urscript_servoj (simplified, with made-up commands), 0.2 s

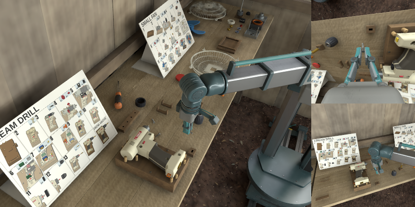R joints 40 94 149 149 -6 -101 -127, 597 -483 109, -15 -1 -99, 99 -6 -15, 8. Torso joints 607. Base. Camera 1345 -275 920, -67 -31 -67, -46 89 5
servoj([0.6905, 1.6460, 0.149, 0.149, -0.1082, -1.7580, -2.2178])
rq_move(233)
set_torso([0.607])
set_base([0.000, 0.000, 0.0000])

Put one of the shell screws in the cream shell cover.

servoj([0.5893, 1.6569, 0.177, 0.177, -0.4586, -1.7830, -1.9776])
rq_move(254)
set_base([0.000, 0.000, -0.0001])
